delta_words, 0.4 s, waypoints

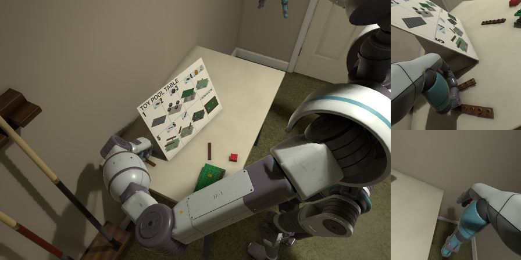R 385 754 1326, 0 100 0, -77 0 64, 119, tips 21 -14 152, 30 130 154, 6 130 155. L -237 1119 683, -1 100 1, -49 0 -87, 0, tips 24 -46 133, 28 -69 136, 9 -54 82. Camera 1866, 0 80 61, 100 0 0

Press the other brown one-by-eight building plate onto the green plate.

R right 0t500500500i500500500 L left 7 up 19 near 12t501491496i501508496m500499496
